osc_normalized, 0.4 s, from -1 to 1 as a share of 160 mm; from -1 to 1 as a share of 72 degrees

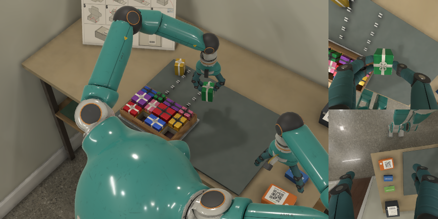R 301 -251 279, -1 0 -100, 0 100 0, 126, tips 0 -75 146, 12 74 147, -12 74 147. L 509 211 153, 4 4 -100, 50 -87 -2, 36, tips 0 27 145, 12 -27 146, -12 -27 146. Base. Camera -485 -653 1620, 42 48 -77, 70 -72 -6

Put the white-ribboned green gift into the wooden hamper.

[0.000, 0.000, 0.000, 0.000, 0.000, 0.000, -1.00, 0.000, 0.000, 0.000, 0.000, 0.000, 0.000, 0.000, 0.000, 0.000, -0.580, 0.035, 0.011, 0.003, -0.060, 0.430, 0.66, 0.000, 0.000, 0.000, 0.000, 0.000, 0.000, 0.000, 0.000, 0.000, 0.000, 0.000, 0.000]
